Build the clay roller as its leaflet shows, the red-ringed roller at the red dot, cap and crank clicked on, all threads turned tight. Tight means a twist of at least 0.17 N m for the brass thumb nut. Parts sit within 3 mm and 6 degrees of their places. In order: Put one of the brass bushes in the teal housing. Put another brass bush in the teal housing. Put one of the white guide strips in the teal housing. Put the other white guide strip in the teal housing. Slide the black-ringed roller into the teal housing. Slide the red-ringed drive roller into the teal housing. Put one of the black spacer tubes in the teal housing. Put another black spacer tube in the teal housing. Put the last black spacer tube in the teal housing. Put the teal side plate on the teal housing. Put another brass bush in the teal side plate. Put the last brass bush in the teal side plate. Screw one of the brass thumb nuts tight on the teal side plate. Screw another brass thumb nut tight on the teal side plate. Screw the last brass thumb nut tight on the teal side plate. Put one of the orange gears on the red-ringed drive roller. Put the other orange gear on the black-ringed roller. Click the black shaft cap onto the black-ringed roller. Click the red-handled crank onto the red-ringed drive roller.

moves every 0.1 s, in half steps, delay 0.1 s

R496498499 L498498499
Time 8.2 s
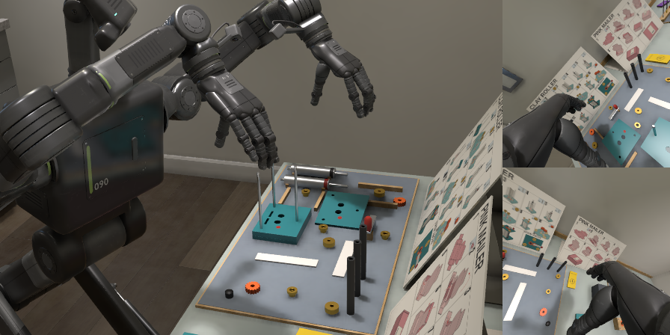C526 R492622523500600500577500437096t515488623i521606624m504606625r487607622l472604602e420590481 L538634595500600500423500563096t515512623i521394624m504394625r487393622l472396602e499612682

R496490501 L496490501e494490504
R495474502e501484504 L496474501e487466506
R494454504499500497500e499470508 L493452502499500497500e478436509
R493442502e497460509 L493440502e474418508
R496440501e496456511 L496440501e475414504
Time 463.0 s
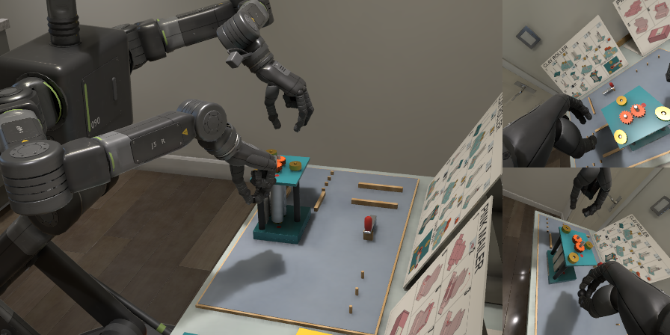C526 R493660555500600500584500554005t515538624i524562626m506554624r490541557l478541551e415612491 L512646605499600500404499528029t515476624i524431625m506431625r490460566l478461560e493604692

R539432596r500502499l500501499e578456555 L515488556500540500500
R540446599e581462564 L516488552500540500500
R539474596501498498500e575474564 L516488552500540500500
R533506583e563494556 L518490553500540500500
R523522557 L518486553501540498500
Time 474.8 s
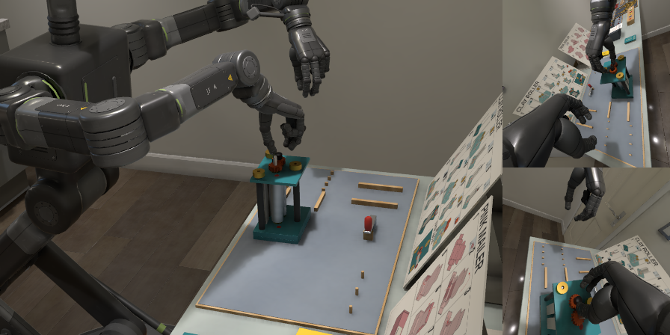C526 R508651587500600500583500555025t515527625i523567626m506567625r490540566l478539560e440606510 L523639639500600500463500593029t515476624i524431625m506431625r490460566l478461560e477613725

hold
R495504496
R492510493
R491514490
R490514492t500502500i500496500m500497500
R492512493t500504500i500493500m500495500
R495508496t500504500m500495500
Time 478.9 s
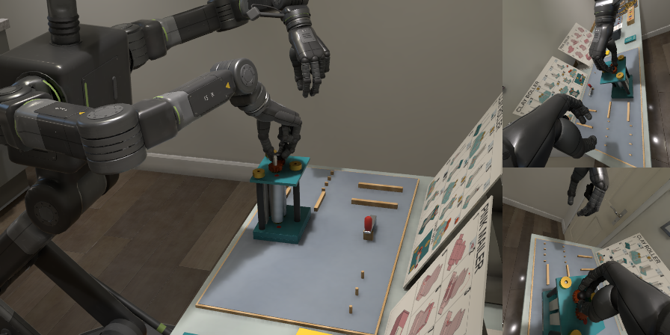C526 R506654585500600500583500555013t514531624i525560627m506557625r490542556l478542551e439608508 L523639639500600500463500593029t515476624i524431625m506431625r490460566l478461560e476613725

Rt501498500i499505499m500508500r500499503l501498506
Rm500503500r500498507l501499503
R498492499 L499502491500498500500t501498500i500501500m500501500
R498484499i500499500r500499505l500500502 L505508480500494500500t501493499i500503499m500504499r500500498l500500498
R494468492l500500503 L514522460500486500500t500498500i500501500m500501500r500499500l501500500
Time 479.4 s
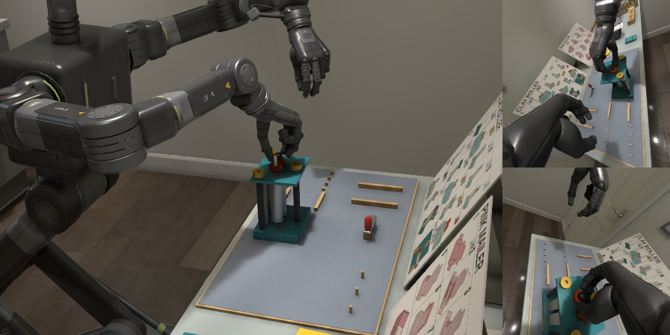C526 R506654586500600500583500555023t515528624i524566625m506565625r490540564l478540556e439608508 L524640639500600500463500593028t515475624i524432625m506432625r490460566l478461560e477613725

R489452477r500500502l500500502e484474490 L524536438500476500500t500501500
R481446451l500500502e465474473 L531550418500470500500r500500501l500500501
R472454422500502500500e446484456 L535554406501466498500
R461468400e430502444 L538556403501464498500
R456480388l501499501e419508440 L539558401501464498500
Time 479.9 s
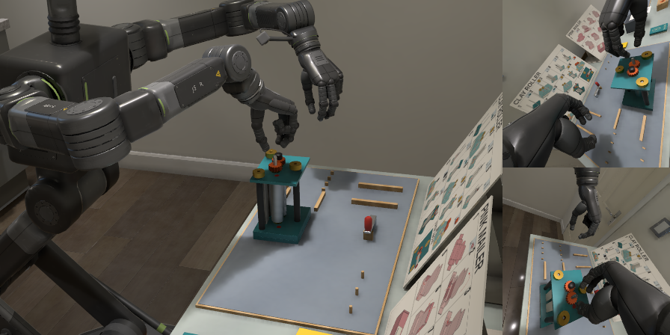C526 R503644576500600500584500555023t515528624i524565625m506565625r490540566l478540559e433603504 L531650623499600500444500583026t515474624i524432625m506433625r490460566l478461560e484614715

R455484385500502500500 L540556404499464497500
R455488385 L540558404499464497500
R456488388 L539558406499464497500
R456488388499502502500 L539558406501464498500
R456488388e418512469 L539558406501464498500
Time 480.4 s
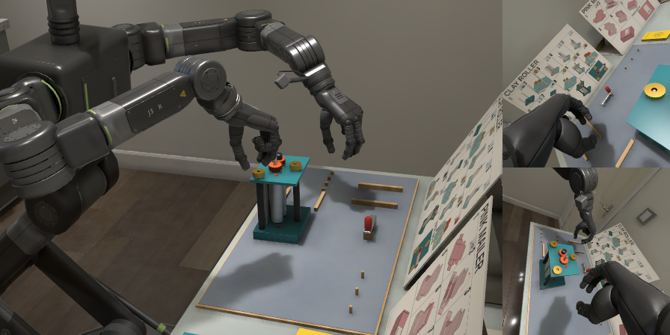C526 R493641549501600500584499554023t515528624i524565625m506565625r490540566l479539560e413607491 L541664600500600500423500564027t515474624i524432625m506433625r490460566l478461560e494618693

R458486390e424508476 L539558406501462498500e512520375
R464490407e438506483 L538556407499464497500e502520372
R474492436 L539554412499466497500
R483496462 L534548425500470500500
L525534447500478500500
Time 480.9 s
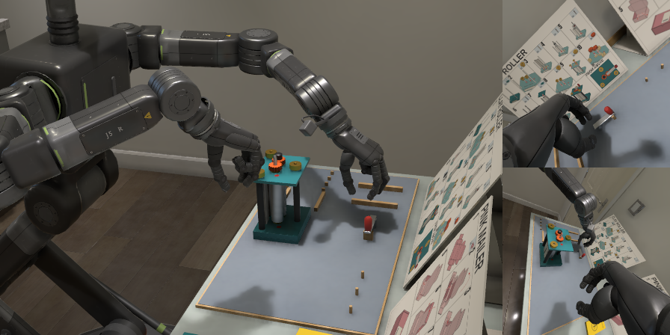C526 R486639526500600500585500553023t515528624i524565625m506565625r490540566l479539560e397609485 L550678578500600500408500540027t515474624i524432625m506433625r490460566l478461560e497623664

R498496499498502499500 L514518471501486498500
L506506489
hold
R499496504500500500500
hold
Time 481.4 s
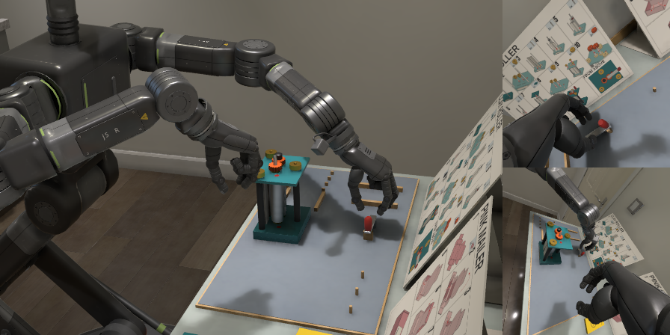C526 R485639525500600500585500552023t515528624i524565625m506565625r490540566l479539560e395609485 L553682572500600501405500532027t515474624i524432625m506433625r490460566l478461560e495626651

R499498502
hold
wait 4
R498496506 L501498504
L502498507
hold
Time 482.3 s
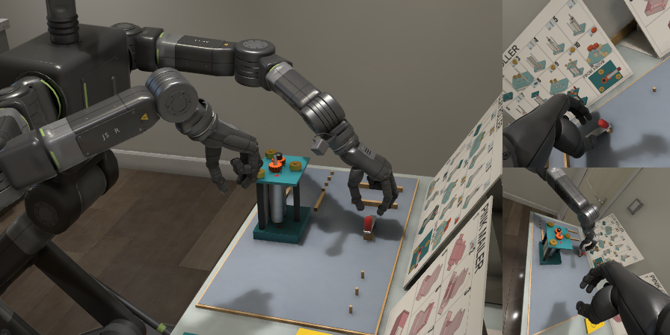C526 R485639526500600500585500552023t515528624i524565625m506565625r490540566l479539560e395609485 L553682572501600501405500532027t515474624i524432625m506433625r490460566l478461560e495626652

L499496504
hold
hold
L499508504497500501500
L498520506497498501500
L498532506
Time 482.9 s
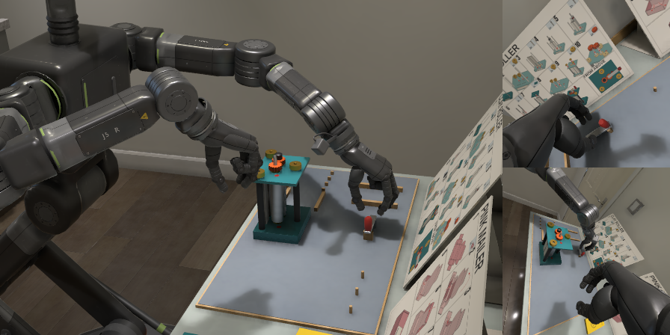C526 R485639526500600500585500552023t515528624i524565625m506565625r490540566l479539560e396609485 L553683573500600500405500532027t515474624i524432625m506433625r490460566l478461560e495626652

L499534504
L499534502
R499498502 L499530502t500498500i500502500m500503500
L499518502t500496500i500505500m500505500
L499510502
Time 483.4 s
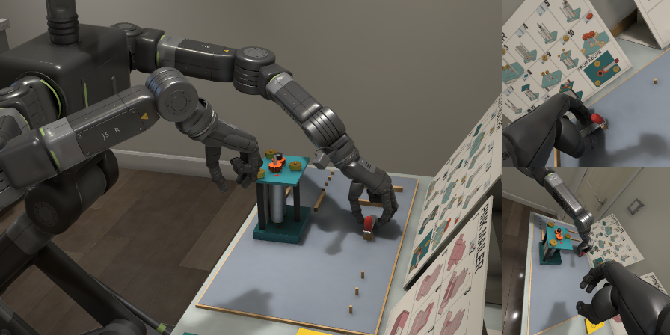C526 R485639526500600500585500552023t515528624i524565625m506565625r490540566l479539560e396609485 L553691573500600500405500531025t515474624i524433625m506434625r490460566l478461560e494631652

Lt500496500i500505500m501505500
Lt500497500i500505500m501505500
Lt500497500i500505500m500505500
Lt500497500i500505500m500506500
Lt500496501i500505500m500501500
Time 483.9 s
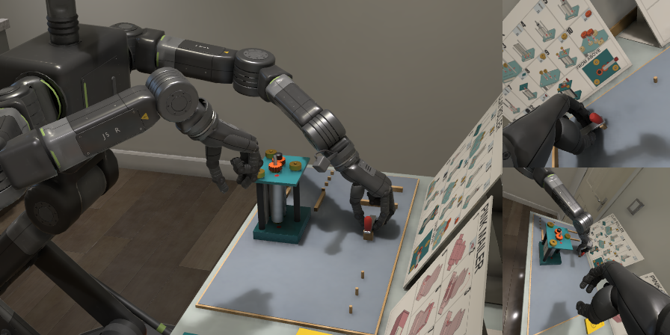C526 R485639526500600500585500552023t515528624i524565625m506565625r490540566l479539560e396609485 L554692573500600500405500531012t515469624i524441626m506441626r490460566l478461560e494632651

Lt499500500i500501500m500502499
Lt500494498i499502499m499504498r500500499l501500499
Lt501489496i499505498m499507497r500500497l501500497
Lt502485495i499506497m499508496
L497492503r500500497
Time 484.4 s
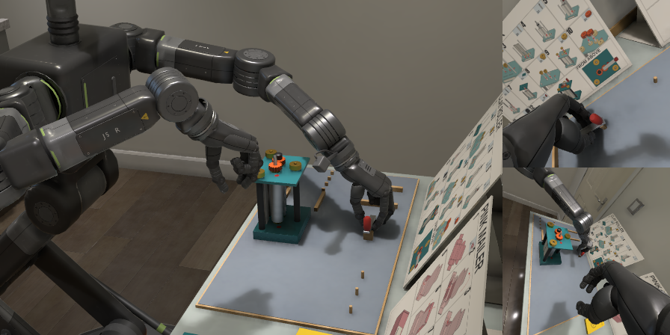C526 R485639526500600500585500552023t515528624i524565625m506565625r490540566l479539560e396609485 L554692573500600500405500531010t515467624i524443625m506442626r490460564l479461558e494632651

L497486503i499507498m500508497r500500497l501500498
L488468504l501500498
L472446503r500500497l500500498e509468518
L453424503m499510496r500500497l500500498e512456525
L434410500e512450527
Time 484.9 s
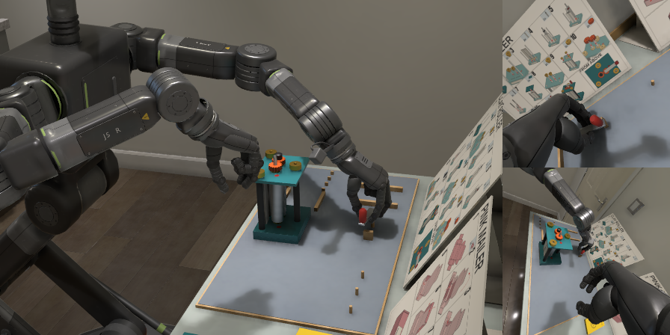C526 R486639526500600500585500552023t515528624i524565625m506565625r490540566l479539560e396609485 L551685573500600499405500531009t514467624i524444626m507442626r490460560l479461555e495629653

L428408505500498500500r500499497l500499498e509452529
L424408505e506450519
L422406505
L422406505i498507497m500507496r499499499l500499499
L420408504499498502500
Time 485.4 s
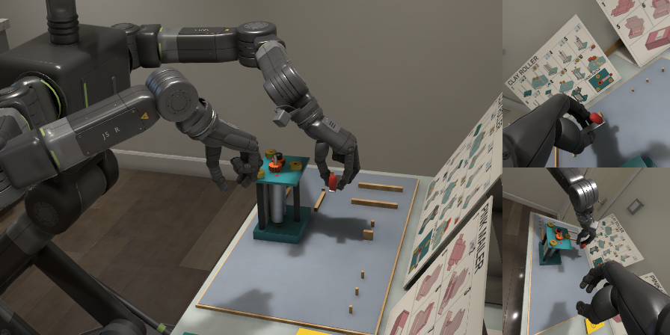C526 R485639526500600500585500552023t515528624i524565625m506565625r490540566l479539560e396609485 L534664573501600499405501531009t515467624i524443626m506443626r490459557l479460552e497617660

L420410504
L414414504r500498499l500499499e495448496
L408424504502498501500
L406446503
R499496504 L412470503
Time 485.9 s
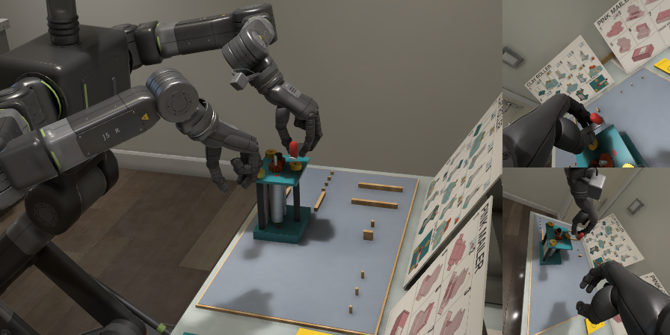C526 R485639526500600500585500552023t515528624i524565625m506565625r490540566l479539560e396610485 L514646573501600499404501529009t515467624i523443625m507443625r490457556l478458551e496606661

L434492502
L461506503
L482508502499500502500
hold
hold
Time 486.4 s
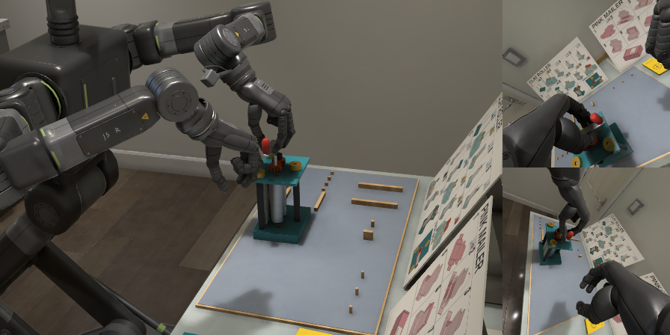C526 R485639526500600500585500552023t515528624i524565625m506565625r490540566l479539560e396610485 L503645573500600499404500529009t515467624i523443625m507443625r490457556l478458551e495604659

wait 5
L501500504498500499500
L501504504496500499500
L502506507496500501500
L501508504496500501500
L501506504
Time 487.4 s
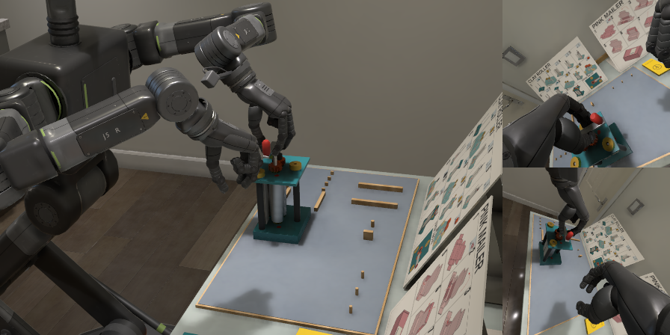C526 R485639526500600500585500552023t515528624i524565625m506565625r490540566l479539560e396610485 L503646573500600498404501529009t515467624i523443625m507443625r490457556l478458551e496605660

L499506502
hold
hold
L497498503
hold
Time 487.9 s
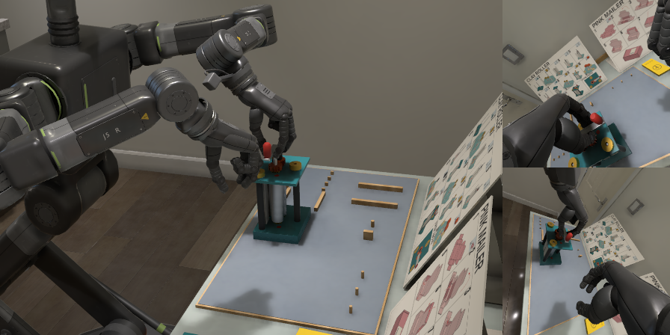C526 R485639526500600500585500552023t515528624i524565625m506565625r490540566l479539560e396610485 L503647574500600497404501529009t515467624i523443625m507443625r490457556l478458551e496607660

hold
hold
L499504502
L499512502
L499516502499500497500
L499516502
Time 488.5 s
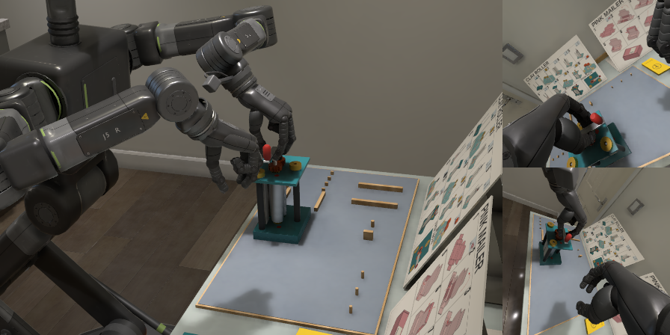C526 R485639526500600500585500552023t515528624i524565625m506565625r490540566l479539560e396610485 L503649574500600497404501529009t515467624i523443625m507443625r490457556l478458551e496607660

L499510502e500500500
L499506504
L499500504
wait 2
Lt501493498i500503499m499504499
Lt499500500i500501500m500501500
Lt500501500i500499500m500499500
Lt500501500i500498500m500498500
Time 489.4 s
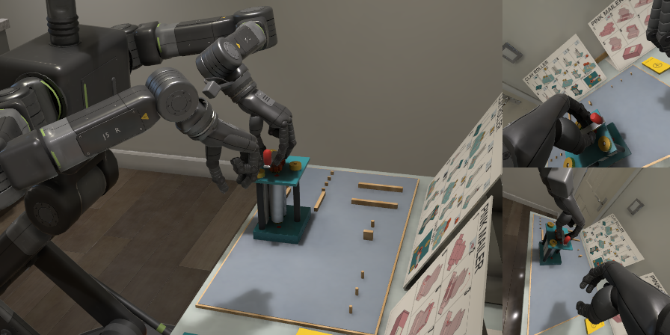C526 R485639526500600500585500552023t515528624i524565625m506565625r490540566l479539560e396610485 L503651574501600496404502529011t515469624i524443626m507443626r490457556l478458551e496608661

L499498502t500502500i500497500m500497500
Lt500502500i500497500m500497500
Lt500505500i500493500m500493500r500501504l501502502
Lt500503500l500501503
Lt500501500r500502507l501502506
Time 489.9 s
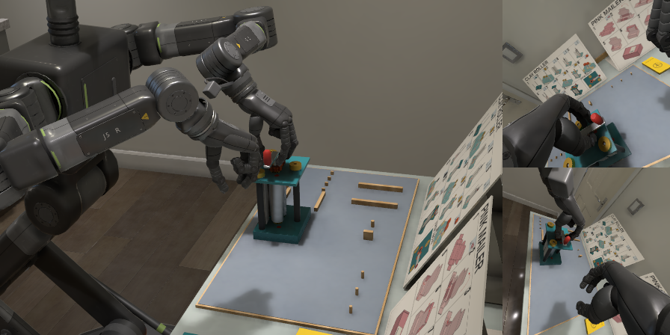C526 R485639526500600500585500552023t515528624i524565625m506565625r490540566l479539560e396610485 L503651573501600496404502529021t515473624i524437625m507437626r490458558l478459552e496608660

Lt500499500l500500504
L499492504r500500503l500501502
L499484504r500500502l500500502
L498478506t500495500i500505500m500506499r500501503l501501503
L501478511502500501500
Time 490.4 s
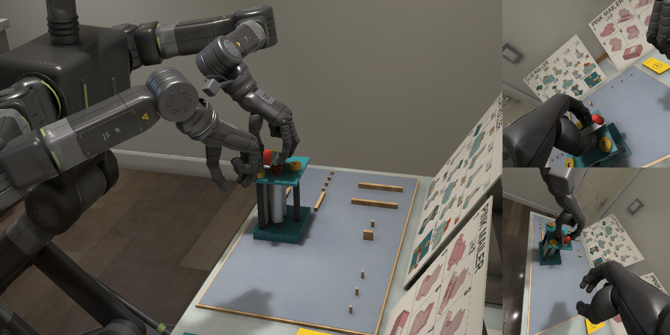C526 R485639526500600500585500552023t515528624i524565625m506565625r490540566l479539560e396610485 L503650574501600496404502529023t515473624i524434625m507434626r490459564l478460557e496607661

L502484518t500495500i500506500m500506500
L505488523504500501500t500496500i500506500m499505500
L504494525504500501500t500496500i500506500m500505500
L505494523504500501500t500496500i500506500m500505500
L502496518t499496500i500506500m500505500
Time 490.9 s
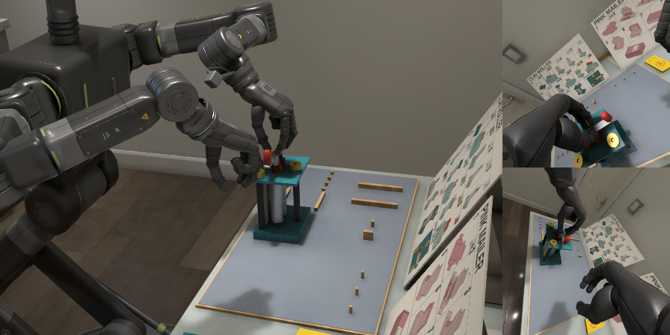C526 R485639526500600500585500552023t515528624i524565625m506565625r490540566l479539560e396610485 L504647578500600499404500529007t516465624i524444626m506444625r490460566l479461559e496606663

L501496511502500501500t499495500i500505500m500505500
Lt500495500
L499498502t500495500
Lt500497499i499502499m500502499
Lt501491497i498505498m499505498r500499498l500500499
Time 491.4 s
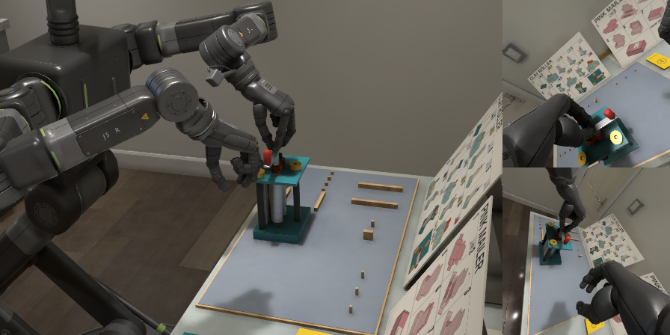C526 R485639526500600500585500552023t515528624i524565625m506565625r490540566l479539560e396610485 L504647579500600500404500529000t515460625i524449626m507449626r490460566l479461559e496606664

L499502502t502485494i498508497m499508496r500500497l500500497
L499506502t501491497i499504498m499505498r500500497l501500497
L499508504t500497499i500502499m500501499r500500497
Lr500500497l501500498
hold
Lr500499498l500499499
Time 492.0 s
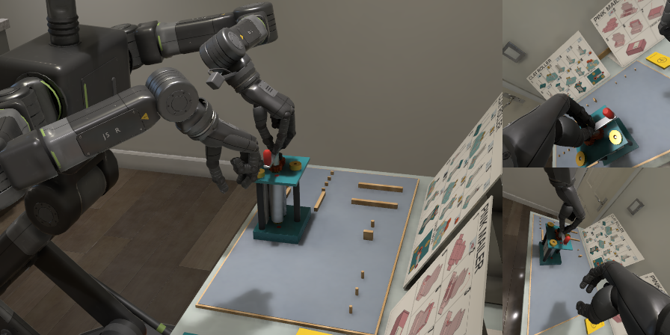C526 R485639526500600500585500552023t515528624i524565625m506565625r490540566l479539560e396610485 L504648579500600500404500529000t515458624i524450625m506450625r490460562l479461556e496606664

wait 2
L499504502
L499510502
L497516501
L497520503t501494498i499505499m500504499r500500501
L497526503
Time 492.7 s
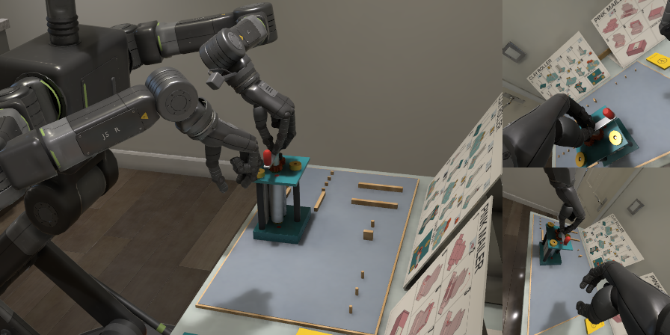C526 R485639526500600500585500552023t515528624i524565625m506565625r490540566l479539560e396610485 L505648579500600499404500529000t515459624i524451625m506450625r490459560l479460555e496607664

L499530504l500500501
L499532502
hold
L499532504
hold
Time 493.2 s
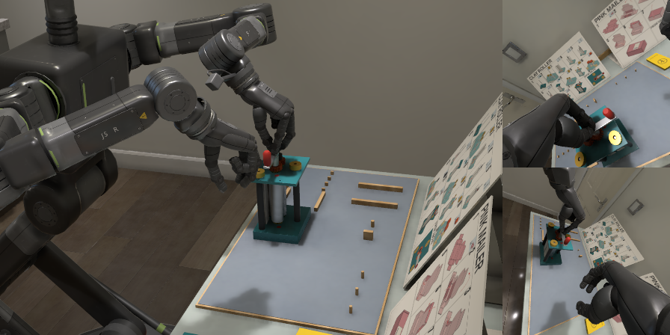C526 R485639526500600500585500552023t515528624i524565625m506565625r490540566l479539560e396610485 L504648579501600499404501529000t515459624i524452625m507451625r490459561l479460556e496607664

hold
L501510503502500501500
L499516502
L499510502
L497502503i498503499
L497494503t501498499i499498500m500498500r500500501l500500501
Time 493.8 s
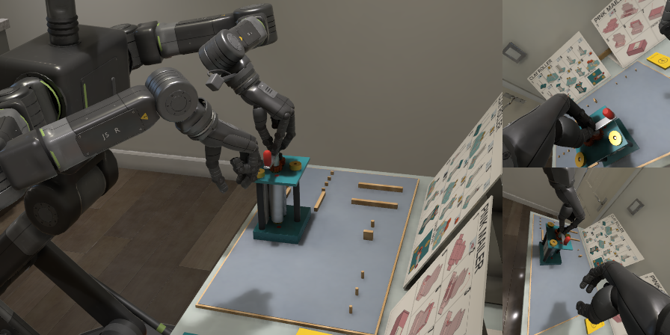C526 R485639526500600500585500552023t515528624i524565625m506565625r490540566l479539560e396610485 L504648579501600500404501529000t515459624i524452625m507451625r490459561l479460556e496607664

L497490503t501508500i501489501m501489500r500500502l500501502
L499488502t500514500i501484500m501483500l500501503
L499492504500500500500i501484501m499485501r500500502
Li499488500r500500502l500500502
Li499494500
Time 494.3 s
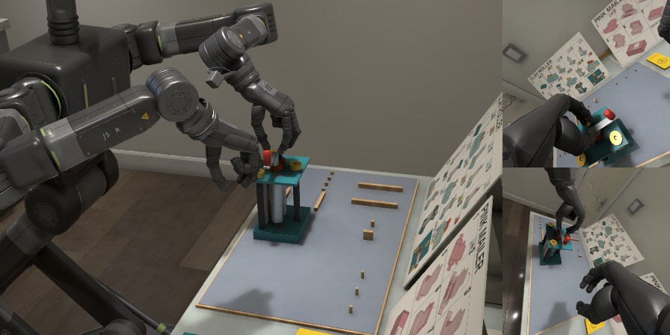C526 R485639526500600500585500552023t515528624i524565625m506565625r490540566l479539560e396610485 L504647579500600500404500529021t515472624i525436626m507435625r490459564l478461559e496607664

L499498502m500499500r500500502
hold
Lr500501501
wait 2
L497504503
L497512503
L496516505
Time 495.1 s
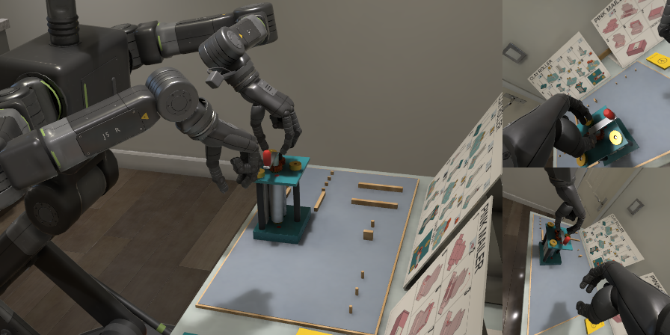C526 R485639526500600500585500552023t515528624i524565625m506565625r490540566l479539560e396610485 L504648579500600500404500529026t515474624i524433626m506433625r491460566l478461560e496607664

L498516506t500498500i500503500m500503500
L497512503t500496500i500506500m500505500
L497508503t500496500m500505500
Lt500496500i500506500m500506500
Lt500496500i500506500m500506500
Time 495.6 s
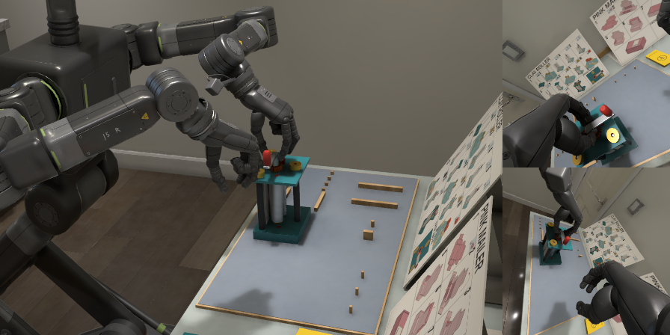C526 R485639526500600500585500552023t515528624i524565625m506565625r490540566l479539560e396610485 L504651579500600500404500529017t515470624i524438626m506438626r491460566l478461560e496609664

L499498502i500506500m500506500
Lt500496500i500501499m500500499
Lt500498500i500503499m500502499
Lt501493498i499505498m500504498r500499498l501500499
Lt501489496i499508498m500508497r500500497l501500497
Lt501488496
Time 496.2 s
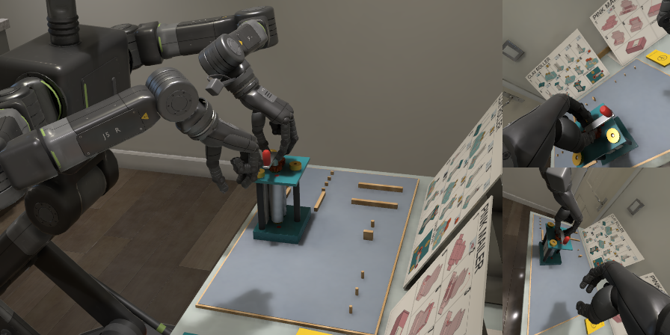C526 R485639526500600500585500552023t515528624i524565625m506565625r490540566l479539560e396610485 L504651579500600500404500529010t515467624i524441626m507441626r490460565l479461559e497609664

Lm499507497r500500497l501500497
Lr500500497l501500498
Li498507497l500500498
Lr499500497l500500498
L499496504
L499494504r500499497l500499498
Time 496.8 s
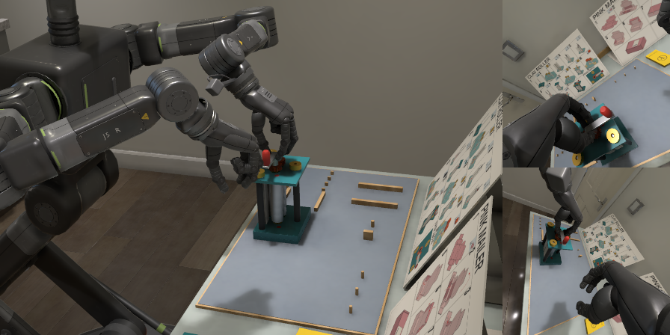C526 R485639526500600500585500552023t515528624i524565625m506565625r490540566l479539560e396610485 L504651579500600500404500529009t515466624i524442625m506442626r491460560l479461555e497609664

L499492504
L499490504
L499488502i499507498r499499498l500499498
hold
hold
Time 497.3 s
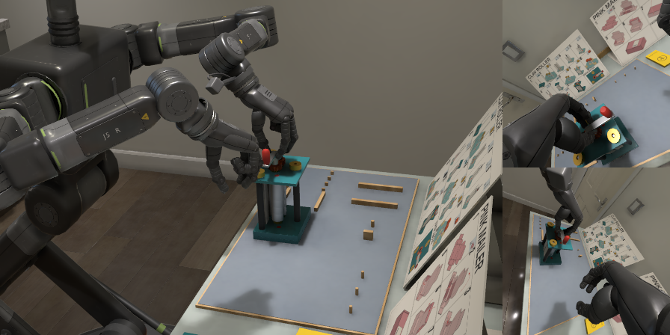C526 R485639526500600500585500552023t515528624i524565625m506565625r490540566l479539560e396610485 L504650579500600500404500529009t515467624i524442625m506442626r490459557l479459552e496608664

L497494503r500498499l500499499
hold
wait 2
L499496504
L499500504499498502500
L499502502
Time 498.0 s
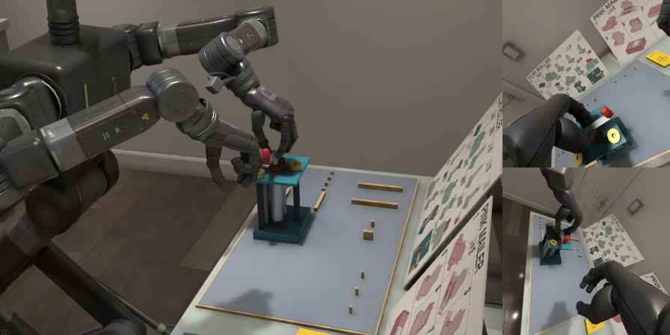C526 R485639526500600500585500552023t515528624i524565625m506565625r490540566l479539560e396610485 L504650579500600500404500529009t515467624i524442626m506442626r490457556l478458551e496608664

L497504501500498500500t501491497i499505498m500505498
Lt500497499i500502499m500502499
L497498503t500501500i500499500m500499500
Lt500501500i500498500m500499500
Lt500502500i500498500m500498500
Lt500503500i500498500m500498500
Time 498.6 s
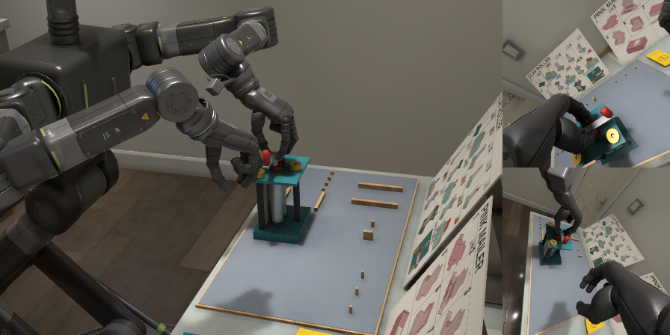C526 R485639526500600500585500552023t515528624i524565625m506565625r490540566l479539560e396610485 L504651579500600500404500528012t515468624i524440626m506440626r490457556l478458551e496609664

Lt500505500i500494500m500494499r500501501l500501501
Lt500503500r500501502
Lr500502506l501502505
Lm500499500r500501504l501501504
L499494502t501505500i500495499m500496500r500501503l501501506
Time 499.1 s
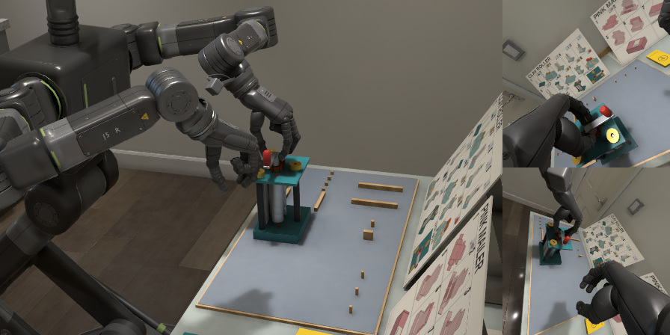C526 R485639526500600500585500552023t515528624i524565625m506565625r490540566l479539560e396610485 L504651579500600500404500528023t514472624i524434626m506434625r490458558l478459552e496609664

L499486504t501509500i500492499m500492500r500502503
L500474513498504499500i500493500r500502503l500501504
L503464527498510499500r500501503l500500502
L508464549500520500500l500500501e500482566
L514472575500530500500r500499501
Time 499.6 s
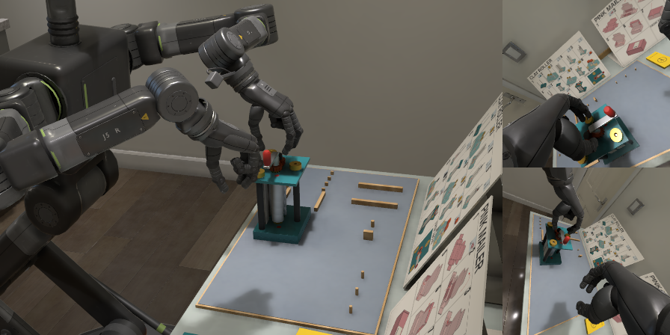C526 R485639526500600500585500552023t515528624i524565625m506565625r490540566l479539560e396610485 L504647581500600500405500530039t515480624i524426625m506426625r490461564l478461559e496607667

L517484593500538500500r500499501
L518492600499540502500r500499501
L518492600499542502500r500500501
L518492601500542500500r500500501
L518492601500542500500
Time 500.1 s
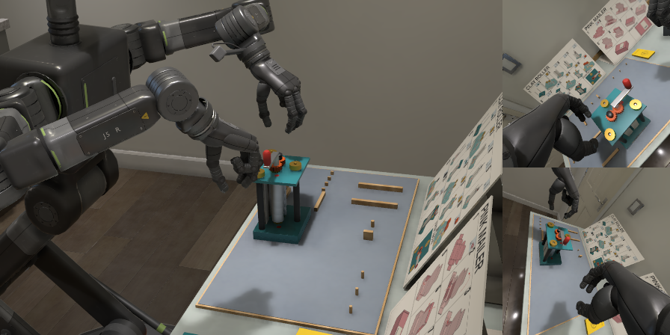C526 R485639526500600500585500552023t515528624i524565625m506565625r490540566l479539560e396610485 L508643601500600499417500556040t515481624i524426625m506426625r490460565l478461559e494609693

L518492600500542500500
L518492600500542500500e446512602
L518492600500542500500e443510592
L517492599500542500500e446514577
L517492597500542500500e450518565
